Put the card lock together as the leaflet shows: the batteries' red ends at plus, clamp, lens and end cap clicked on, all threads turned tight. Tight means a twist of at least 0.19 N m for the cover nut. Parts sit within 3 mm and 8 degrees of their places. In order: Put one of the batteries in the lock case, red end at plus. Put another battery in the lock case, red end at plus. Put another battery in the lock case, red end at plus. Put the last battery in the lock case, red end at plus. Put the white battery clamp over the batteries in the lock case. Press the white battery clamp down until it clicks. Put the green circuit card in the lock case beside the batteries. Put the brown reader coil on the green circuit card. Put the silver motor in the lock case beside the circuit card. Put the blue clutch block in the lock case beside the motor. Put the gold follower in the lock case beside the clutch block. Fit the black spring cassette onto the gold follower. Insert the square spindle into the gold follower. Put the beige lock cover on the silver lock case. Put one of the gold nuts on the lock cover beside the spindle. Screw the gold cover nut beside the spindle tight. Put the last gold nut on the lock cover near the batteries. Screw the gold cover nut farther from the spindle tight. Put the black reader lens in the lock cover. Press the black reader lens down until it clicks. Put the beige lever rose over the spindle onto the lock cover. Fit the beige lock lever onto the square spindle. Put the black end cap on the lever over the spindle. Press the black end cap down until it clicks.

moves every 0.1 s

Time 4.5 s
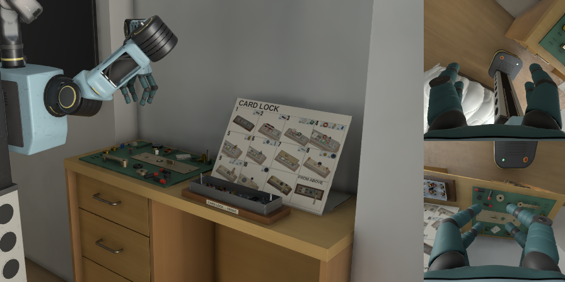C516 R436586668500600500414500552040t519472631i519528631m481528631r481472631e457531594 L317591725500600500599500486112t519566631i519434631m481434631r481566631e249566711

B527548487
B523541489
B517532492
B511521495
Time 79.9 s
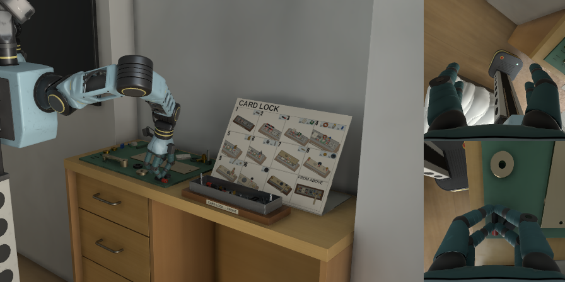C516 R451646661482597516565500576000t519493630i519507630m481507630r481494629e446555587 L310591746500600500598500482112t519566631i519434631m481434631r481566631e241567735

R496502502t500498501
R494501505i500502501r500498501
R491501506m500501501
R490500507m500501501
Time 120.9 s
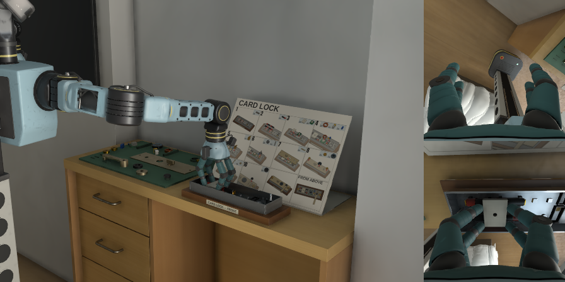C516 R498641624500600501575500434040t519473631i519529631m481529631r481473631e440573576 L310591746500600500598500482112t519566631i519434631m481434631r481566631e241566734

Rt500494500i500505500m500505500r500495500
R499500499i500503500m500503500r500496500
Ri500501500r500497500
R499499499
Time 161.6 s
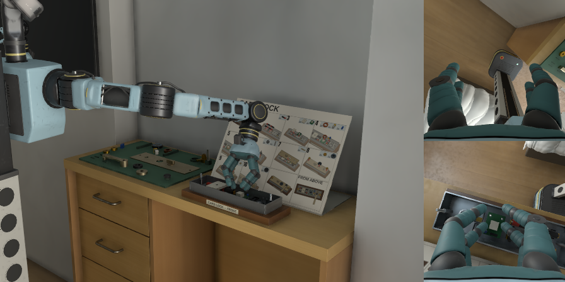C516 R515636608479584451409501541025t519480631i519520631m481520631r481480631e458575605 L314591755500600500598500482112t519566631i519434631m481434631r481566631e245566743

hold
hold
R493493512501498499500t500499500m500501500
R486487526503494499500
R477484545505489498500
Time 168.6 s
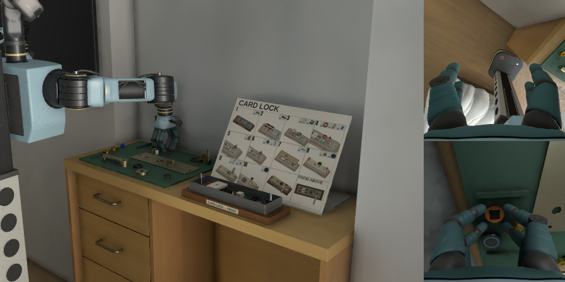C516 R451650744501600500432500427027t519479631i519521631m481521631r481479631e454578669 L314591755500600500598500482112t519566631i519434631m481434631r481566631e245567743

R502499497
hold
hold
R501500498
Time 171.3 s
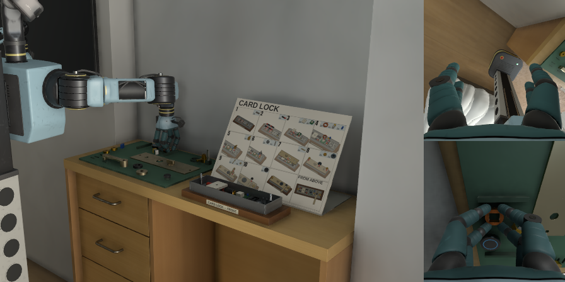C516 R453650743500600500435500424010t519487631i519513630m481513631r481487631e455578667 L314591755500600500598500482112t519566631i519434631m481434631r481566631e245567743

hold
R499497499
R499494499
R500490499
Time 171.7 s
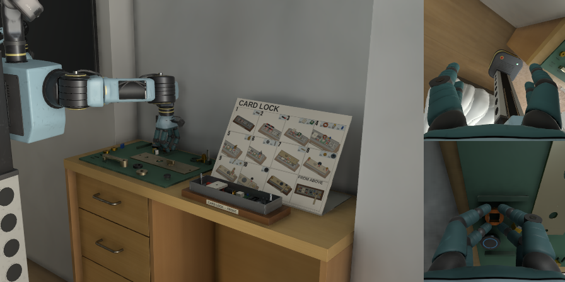C516 R453649743500600500435500424010t519487631i519513630m481513631r481487631e455578667 L314591755500600500598500482112t519566631i519434631m481434631r481566631e245567743

R500488499
R500486499
R500485499
R500487499
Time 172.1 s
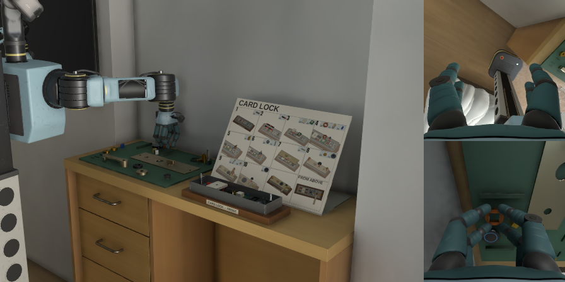C516 R453644743500600501435500424010t519487631i519513630m481513631r481487631e455576667 L314591755500600500598500482112t519566631i519434631m481434631r481566631e245567743

R500490499
hold
hold
hold
hold
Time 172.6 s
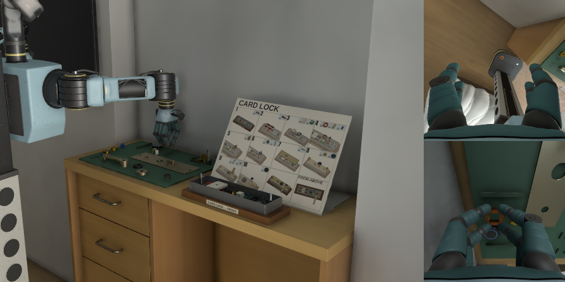C516 R453643743500600500435500424010t519487631i519513630m481513631r481487631e455575666 L314591755500600500598500482112t519566631i519434631m481434631r481566631e245567743

R505492487
R511486474
R520482455
R527483442
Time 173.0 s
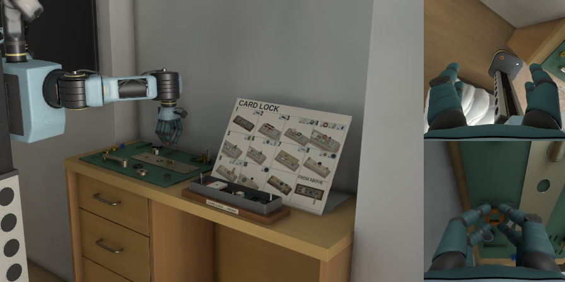C516 R457639734500600501435501424010t519487631i519513630m481513631r481487630e459574660 L314591755500600500598500482112t519566631i519434631m481434631r481566631e245567743

R532487432499499500500
R533489429
R533492427
R533493427
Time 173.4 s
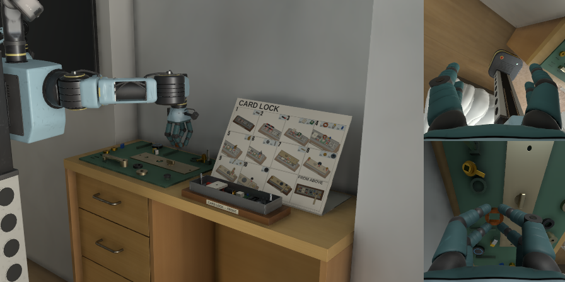C516 R468635712500600501436501423010t519487631i519513630m481513631r481487630e464572638 L314591755500600500598500482112t519566631i519434631m481434631r481566631e245567743

R534495427
R534496426499499500500
R534497426
R534497426
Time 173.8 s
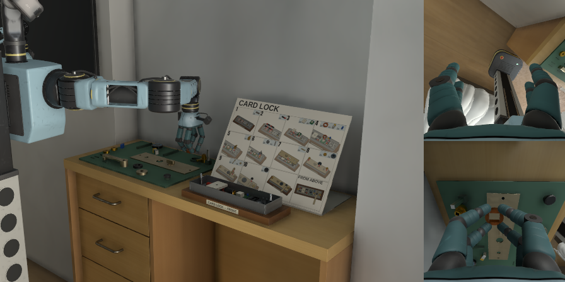C516 R479634688500600501436501423010t519487631i519513630m481513631r481487630e462573616 L314591755500600500598500482112t519566631i519434631m481434631r481566631e245567743

R534497427
R533498427
R533499427
R533499426499499499500
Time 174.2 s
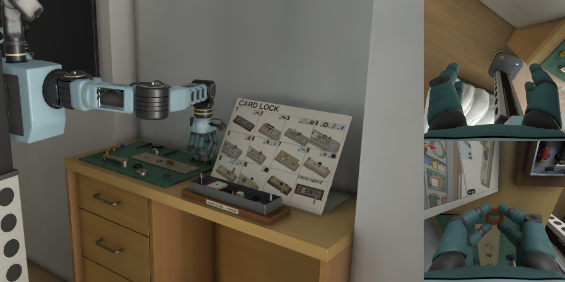C516 R490633665500600501436501423010t519487631i519513630m481513631r481487630e455574599 L314591755500600500598500482112t519566631i519434631m481434631r481566631e245567743

R534499427e477505467 Le500499500
R534500427
R533501428
R533502428
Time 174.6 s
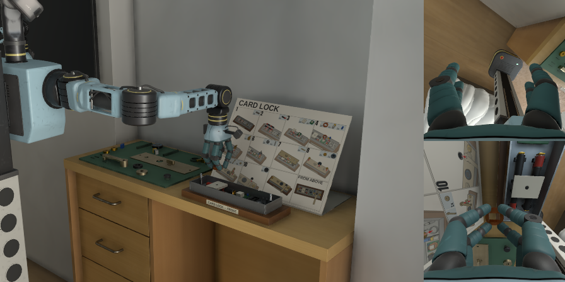C516 R502634642501600501437501422010t519487631i519513630m481513631r481487630e447575589 L314591755500600500598500482112t519566631i519434631m481434631r481566631e245567743

R533503427499499499500
R532504428
R529504435e494504495
R524505445
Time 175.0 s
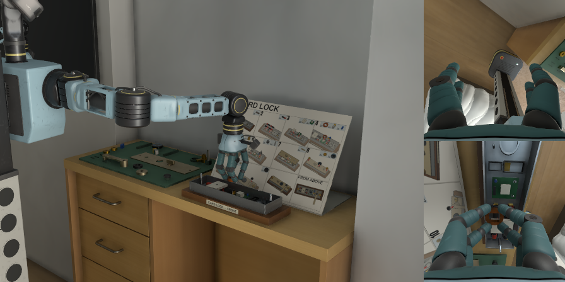C516 R512635619501600501438501422010t519487631i519513630m481513631r481487630e444575585 L314591755500600500598500482112t519566631i519434631m481434631r481566631e245567743

R517506461
R511506475
R506506487
R502505494499500499500
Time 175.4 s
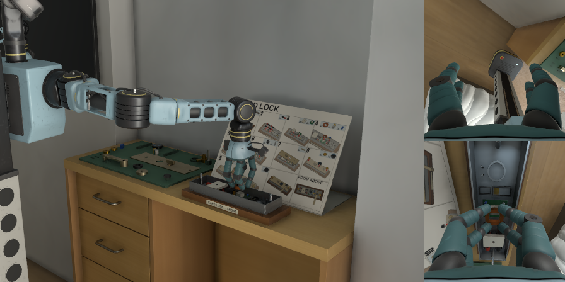C516 R516637611501600500438501422010t519487631i519513630m481513631r481487630e444576585 L314591755500600500598500482112t519566631i519434631m481434631r481566631e245567743

R500504498
R499503499
R499502500
R499501500
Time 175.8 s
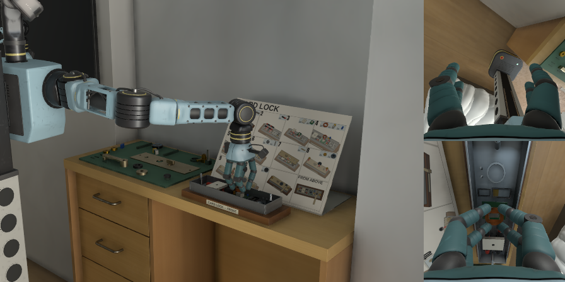C516 R517639611501600500438501422010t519487631i519513630m481513631r481487630e444576585 L314591755500600500598500482112t519566631i519434631m481434631r481566631e245566743

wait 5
R498499500
hold
hold
hold
R498501501499500500500
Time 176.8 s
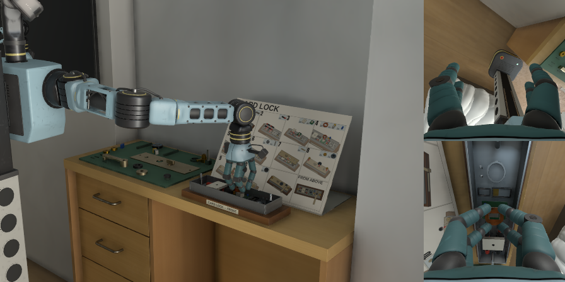C516 R516639611501600500438501422010t519487631i519513630m481513631r481487630e444576585 L314591755500600500598500482112t519566631i519434631m481434631r481566631e245566743

R498503502499501500500
R498503502
R499503501
R499503500
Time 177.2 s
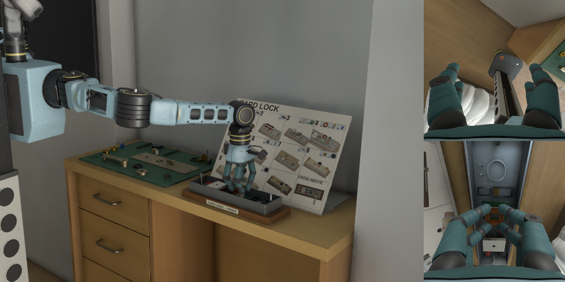C516 R516640611501600499437500422010t519487631i519513630m481513631r481487630e444576585 L314591755500600500598500482112t519566631i519434631m481434631r481566631e245566743

hold
R499502500
hold
R498501500
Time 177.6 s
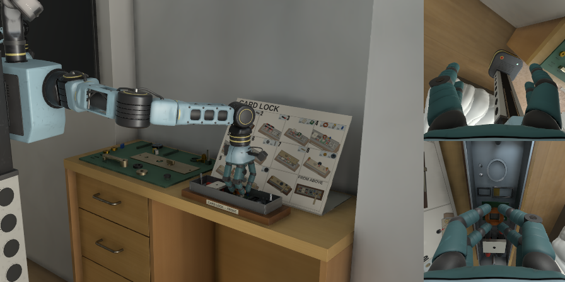C516 R516641611501600499437500422010t519487631i519513630m481513631r481487630e444576585 L314591755500600500598500482112t519566631i519434631m481434631r481566631e245566743

hold
R497501499
R498501498i501498500m501498500r501503499
R499501498
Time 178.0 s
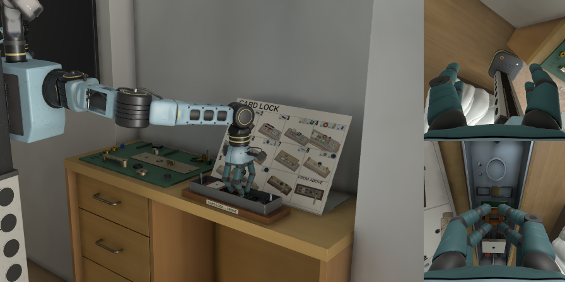C516 R516641611502600499437500422010t519487631i519513630m481513631r481487630e444576585 L314591755500600500598500482112t519566631i519434631m481434631r481566631e245566743

R501501498
hold
R501501500
hold
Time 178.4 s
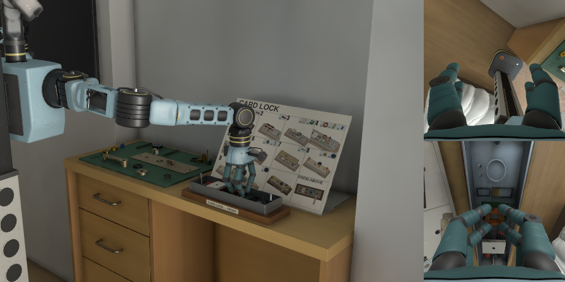C516 R516641611501600499437500422010t519488630i519513631m481513631r481488630e444576585 L314591755500600500598500482112t519566631i519434631m481434631r481566631e245566743

R500501501
R499502500
R499503500
Ri501497499m501497498r501502499
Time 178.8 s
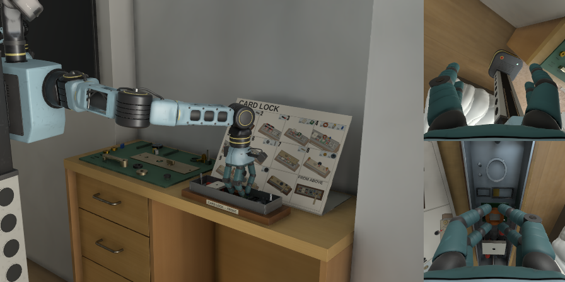C516 R516642611501600499437500422010t519488630i519514631m481513631r481488630e444576585 L314591755500600500598500482112t519566631i519434631m481434631r481566631e245567743

hold
hold
hold
R499500500
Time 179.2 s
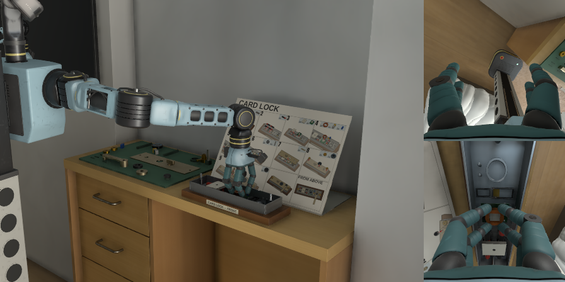C516 R516642611501600499437500422010t519488630i519514631m481513630r481488630e444576585 L314591755500600500598500482112t519566631i519434631m481434631r481566631e245566743

Ri501498499m501498499
Rt500501500i500499500m500499500r500501500
Rt500499500i500501500m500501500r500499500
Rt500496500i500503500m500503500r500496500
Rt500494500i500505500m500505500r500494500
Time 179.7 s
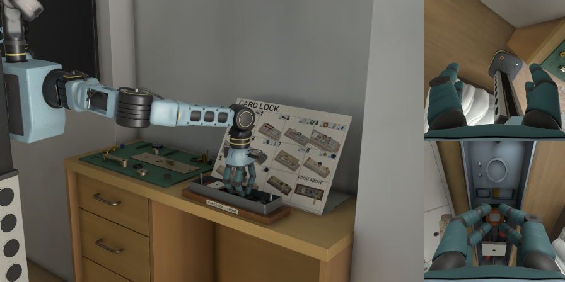C516 R516643611501600499437500422011t519487630i519515631m481514631r481487630e445576585 L314591755500600500598500482112t519566631i519434631m481434631r481566631e245566743

Rt500492500i500506500m500506500r500493500
Rt499491501m500506500
Rt499491502m500506501r500497501
R499500499t499494502m500505501
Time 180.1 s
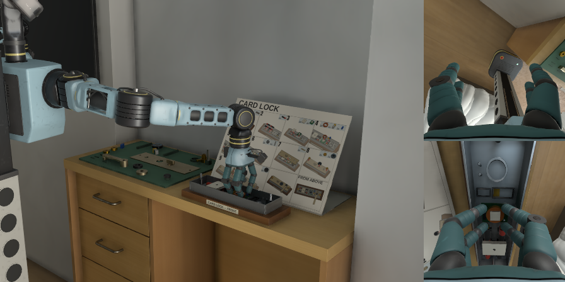C516 R516642611501600499437500422025t518479631i519520631m481520631r481480630e445576585 L314591755500600500598500482112t519566631i519434631m481434631r481566631e245566743

R499496499t500500501m500501500
R499491499t500502500m500499500
R499482500t500503499
R498476500
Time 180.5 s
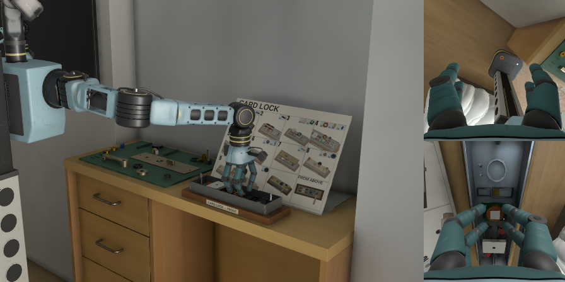C516 R516640611501600499437500422026t518479631i519520631m481521631r481480631e444576585 L314591755500600500598500482112t519566631i519434631m481434631r481566631e245566743

R498478500
R499485500
hold
hold
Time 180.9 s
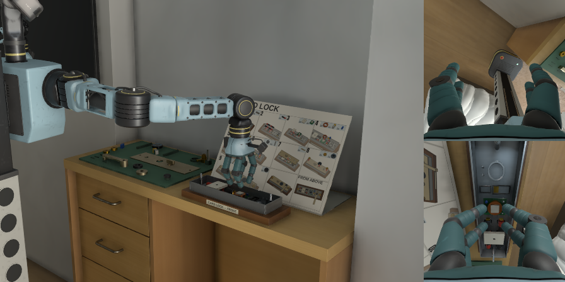C516 R516635611502600499437500422025t518480631i519520631m481520631r481480631e444575585 L314591755500600500598500482112t519566631i519434631m481434631r481566631e245566743

hold
hold
R491496512500493500500t500502500i500497500m500497500r500504499
R483493526499485500500t500505499i500492498m500492498r500509497
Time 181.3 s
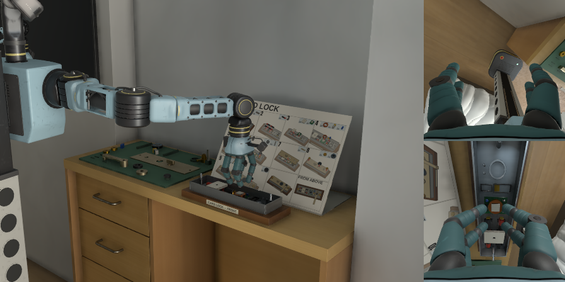C516 R515634613501600499440500420023t518481631i519519631m481519631r481481631e444575585 L314591755500600500598500482112t519566631i519434631m481434631r481566631e245566743

R473491544499474500500t500501500i500498500m500497500r500503499e496503497
R466491557499467500500i500501500m500501500r500498500
R461493565500463500500i500504501
R459495569500461500500
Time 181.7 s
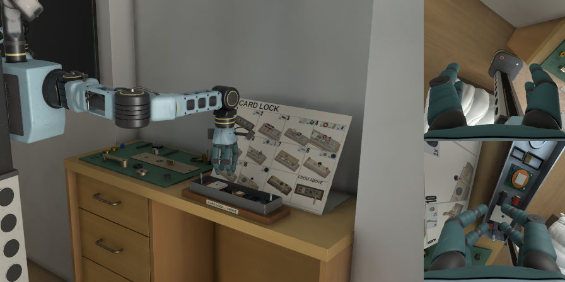C516 R505632631503600498472499404021t518481631i519519631m481518631r481482630e443576584 L314591755500600500598500482112t519566631i519434631m481434631r481566631e245567743

R458497570501460500500r500498501
R458498570501459500500t500499500
R458498570501459500500
R458498570501460500500
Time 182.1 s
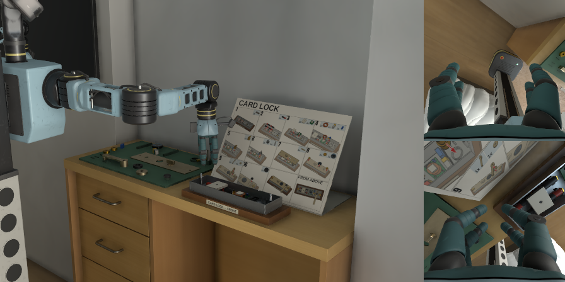C516 R491631654504600499517498401023t518481631i519519631m481519631r481480631e447574589 L314591755500600500598500482112t519566631i519434631m481434631r481566631e245567743

R458499570501460500500
R458500570501460500500
R458500569501459500500
R459500570501459500500
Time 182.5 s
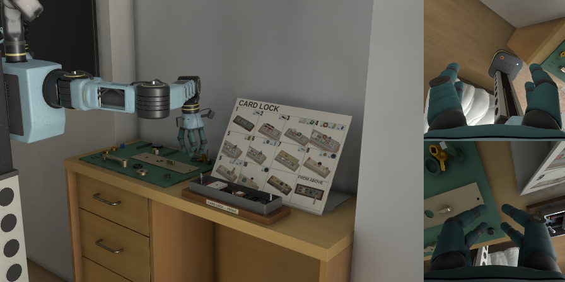C516 R478631677505600501558498419023t518480631i519520631m481519631r481480631e455573600 L314591755500600500598500482112t519566631i519434631m481434631r481566631e245567743

R459500570502459500500e523495553 Le500500499
R458501570502460500500
R459501570502460500500
R459502569501460500500
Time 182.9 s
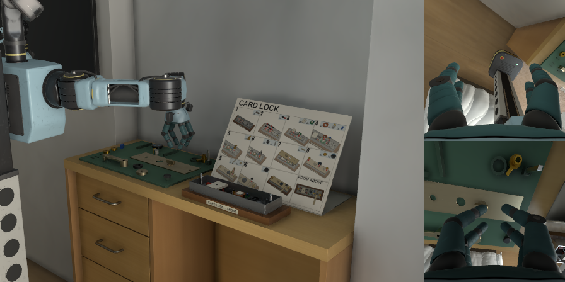C516 R465632700504600504588499453023t518480631i519520631m481519631r481480631e462572618 L314591755500600500598500482112t519566631i519434631m481434631r481566631e245567743

R459503570501460501500
R459504570501460501500
R458505570502460501500
R459506568502460500500e489501570
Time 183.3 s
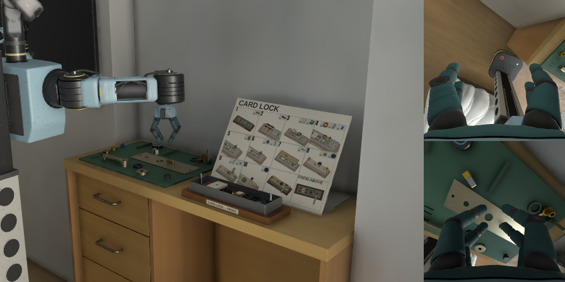C516 R452633722500600504600500496023t518480631i519520631m481519631r481480631e463572641 L314591755500600500598500482112t519566631i519434631m481434631r481566631e245567743

R463507562503464500500e486502562
R469509552502469500500e484504553
R478509537502478500500e486505539
R486509523502486500500e491504524
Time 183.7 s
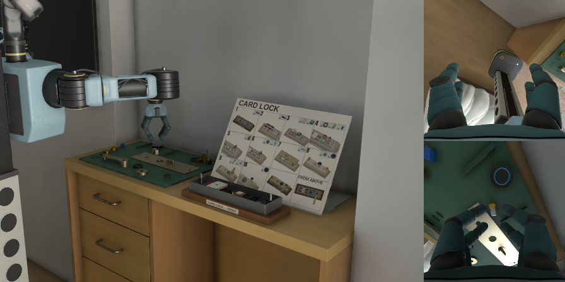C516 R442636739498600505596500528023t518480631i519520631m481519631r481480631e459573660 L314591755500600500598500482112t519566631i519434631m481434631r481566631e245567743

R493507512502493500500
R497506504
R499504501
R500503499
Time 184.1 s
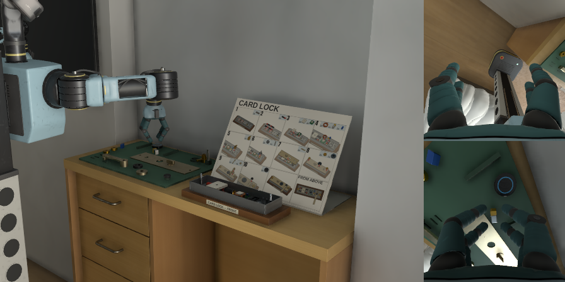C516 R441638741498600506595500532023t518480631i519520631m481519631r481480631e457574663 L314591755500600500598500482112t519566631i519434631m481434631r481566631e245567743

hold
hold
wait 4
R501500498
hold
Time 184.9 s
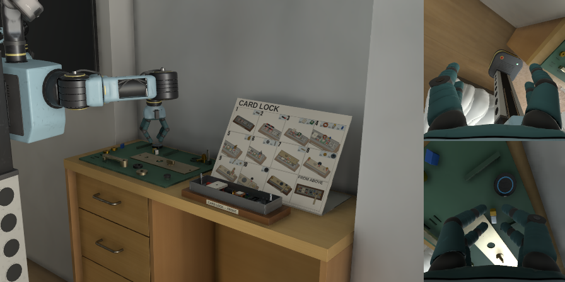C516 R441638741498600506595500532023t518480631i519520631m481519631r481480631e457574662 L314591755500600500598500482112t519566631i519434631m481434631r481566631e245567743

hold
hold
hold
R499508498500499500500
R498516497500498500500
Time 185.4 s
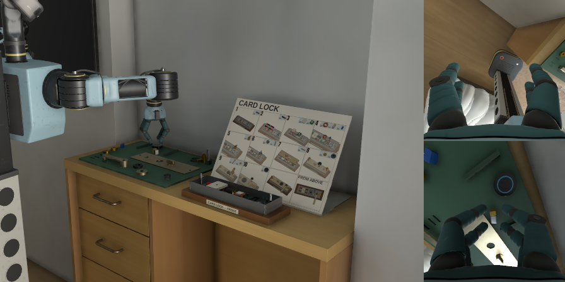C516 R441640740498600506595500533023t518480631i519520631m481519631r481480631e457574662 L314591755500600500598500482112t519566631i519434631m481434631r481566631e245567743

R498521496500497500500
R498520497
R499517498500498500500
R499513498
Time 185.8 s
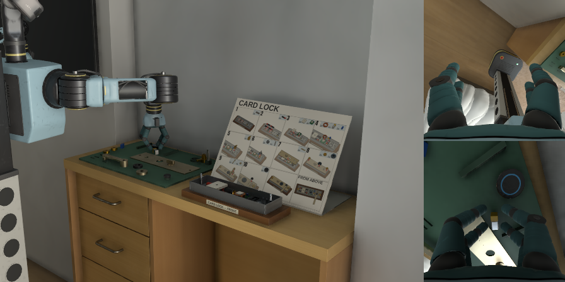C516 R440646740498600506594500535023t518480631i519520631m481519631r481480631e457577662 L314591755500600500598500482112t519566631i519434631m481434631r481566631e245567743

R500509499
hold
hold
hold
Rt500504500i500495500m500496500r500505500
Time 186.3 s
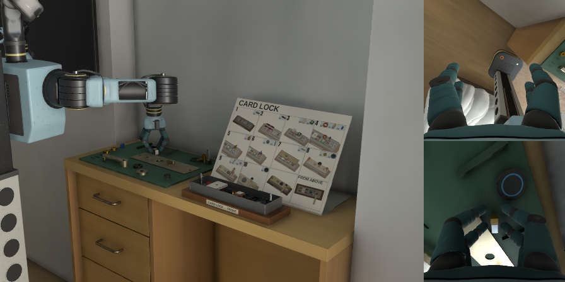C516 R440648740498600506593500535023t518480631i519520631m481519631r481480631e457578663 L314591755500600500598500482112t519566631i519434631m481434631r481566631e245567743

hold
Rt500504500r500505500
R500500499t500504500i500495500m500496500r500505500
Rt500504500i500495500m500496500r500505500
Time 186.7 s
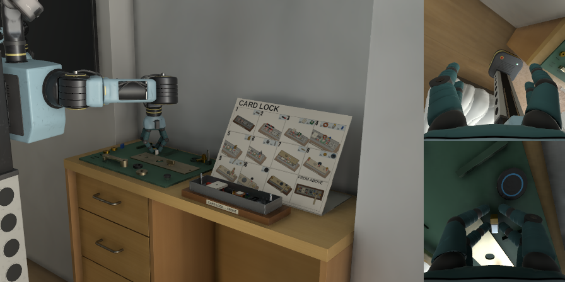C516 R441648740498600506594500535012t518486631i519514631m481515631r481486631e457578663 L314591755500600500598500482112t519566631i519434631m481434631r481566631e245567743

Rt500504500m500496500
Rt501500500i500498500m500498500r500503499
Rt500502499i500495498m500494498r500507497
Rt500504498i500493496m500491496r500510495
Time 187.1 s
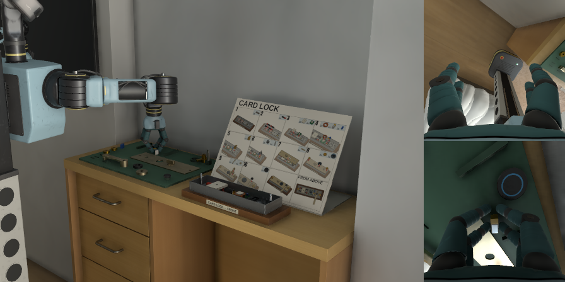C516 R440648740498600506593500535006t519488630i519510630m481514631r481487631e457578663 L314591755500600500598500482112t519566631i519434631m481434631r481566631e245567743

Rt500504498
Rr500509496
Ri500498499
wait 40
R500497498
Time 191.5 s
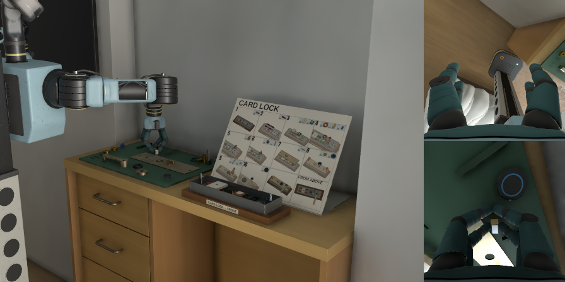C516 R440648740498600506593500535000t519491629i519505628m481514631r481488631e457578663 L314591755500600500598500482112t519566631i519434631m481434631r481566631e245567743

R500494498
R500490499
R499488499
R499486499
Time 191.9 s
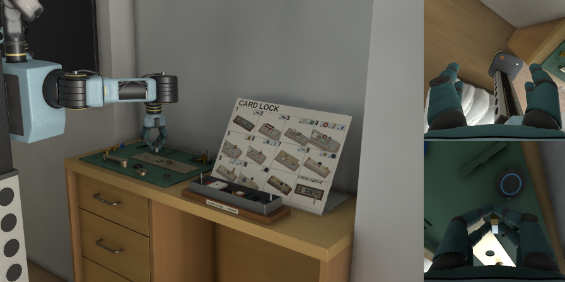C516 R440645740498600506594500535000t519491629i519505628m481514631r481488631e457577662 L314591755500600500598500482112t519566631i519434631m481434631r481566631e245567743

R499485499
R500487499
R500490499
hold
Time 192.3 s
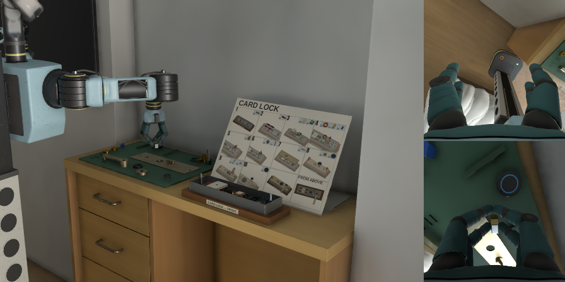C516 R440642740498600506594500535000t519491629i519505628m481514631r481488631e458575662 L314591755500600500598500482112t519566631i519434631m481434631r481566631e245567743

hold
hold
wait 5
R506493488501503501500
R514486476501505501500
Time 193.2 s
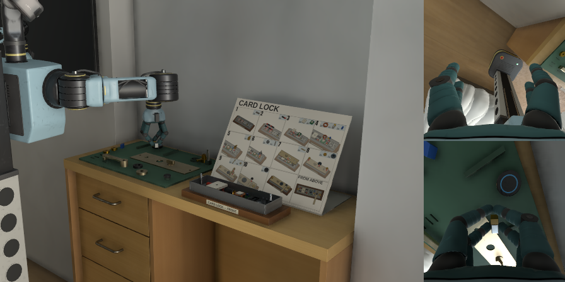C516 R441641739498600506594500535000t519491629i519505628m481514631r481488631e458575661 L314591755500600500598500482112t519566631i519434631m481434631r481566631e245567743

R525482458501509501500
R533483445501512501500
R538487436501514502500
R541490432501515502500
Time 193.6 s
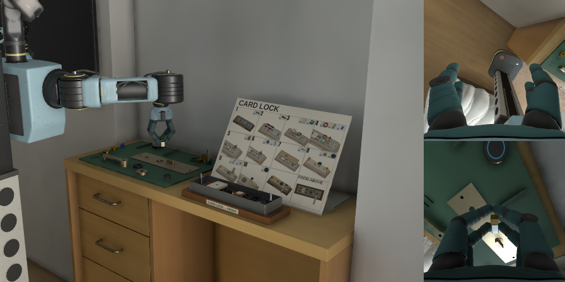C516 R450636724497600509597500524000t519491629i519505628m481514631r481488631e463573644 L314591755500600500598500482112t519566631i519434631m481434631r481566631e245567743

R542492431501516502500
R541494431500516502500
R541495431500516502500
R541496431500515502500
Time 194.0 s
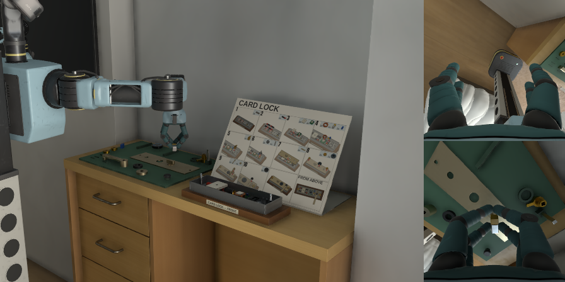C516 R464634702497599511600502506000t519491629i519505628m481514631r481488631e463573620 L314591755500600500598500482112t519566631i519434631m481434631r481566631e245567743

R541496430501516501500
R541497430501516501500
R541498430501516501500
R541498431501515501500
